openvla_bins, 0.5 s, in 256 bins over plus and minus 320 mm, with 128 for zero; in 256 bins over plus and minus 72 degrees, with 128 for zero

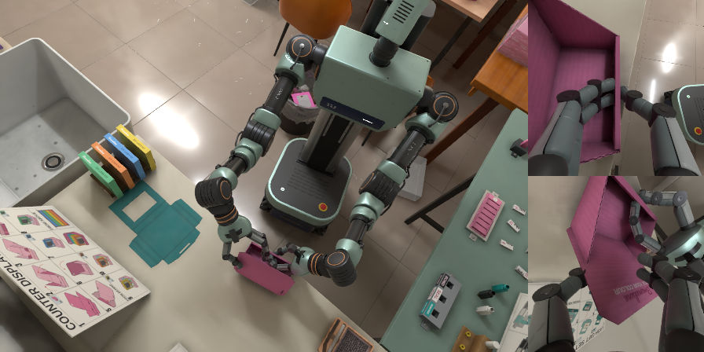R -35 231 918, 38 81 44, 92 -39 -7, 57, tips 0 -38 146, 12 36 147, -12 36 147. L 34 251 1024, -71 5 71, 47 -71 52, 1, tips 0 10 145, 12 -8 145, -12 -8 144. Base. Camera 1039, 12 -45 -89

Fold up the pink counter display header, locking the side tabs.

108 121 127 128 128 128 111 128 128 128 128 128 128 128 128 128 128 128 128 128 128 128 0 128 128 128 128 128 128 128 128 128 128 128 128
